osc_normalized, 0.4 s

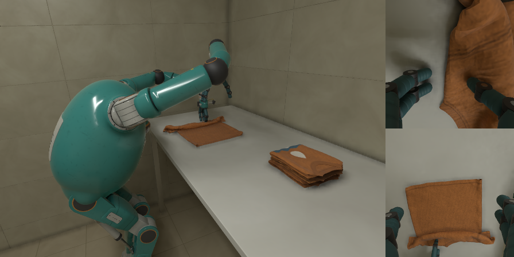R 520 -75 245, -1 0 -100, -100 0 1, 126, tips 0 -76 145, 12 74 146, -12 74 147. L 604 254 17, 0 0 -100, -14 -99 0, 49, tips 0 33 145, 12 -33 147, -12 -33 146. Base. Camera -21 -1042 490, 36 87 -34, 91 -40 -5

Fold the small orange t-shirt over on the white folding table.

[0.000, 0.000, 0.000, 0.000, 0.000, 0.000, -1.00, 0.000, 0.000, 0.000, 0.000, 0.000, 0.000, 0.000, 0.000, 0.000, 0.002, -0.003, 0.015, 0.000, 0.000, 0.000, 0.29, 0.000, -0.025, 0.004, 0.000, 0.032, 0.004, 0.000, 0.027, 0.006, 0.000, 0.000, 0.000]
